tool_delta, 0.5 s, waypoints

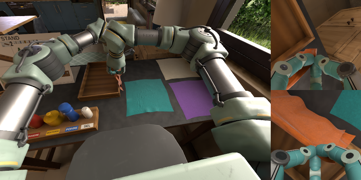R -109 348 447, -19 92 35, 10 37 -92, 0, tips 0 -7 145, 8 3 145, -8 3 145. L -143 347 644, 4 81 59, -23 -57 79, 0, tips 0 5 148, 9 -6 149, -6 -3 148. Base. Head -10 48. Camera 471, 0 75 66, 100 0 0

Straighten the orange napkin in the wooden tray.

R403528571506486506499t500506497i491496495m508496496 L615475536503518512501t500488494i483510490m514508491 B500500500 E500500
